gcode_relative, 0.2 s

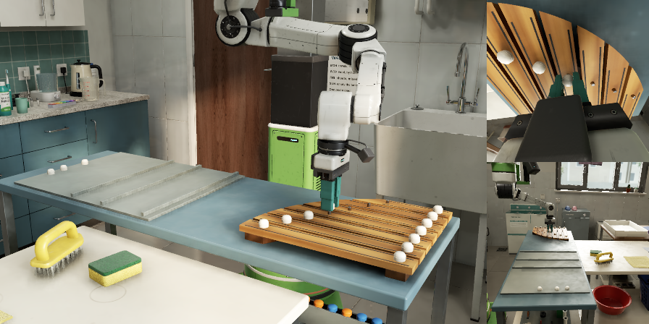R 608 436 59, 0 0 -100, -100 1 0, 21. Base. Camera 1669 876 470, -81 -52 -27, -54 84 0

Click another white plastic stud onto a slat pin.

G91 G1 X0.1 Y0.3 Z-6.1 A0.0 B0.0 C0.0 S0.0
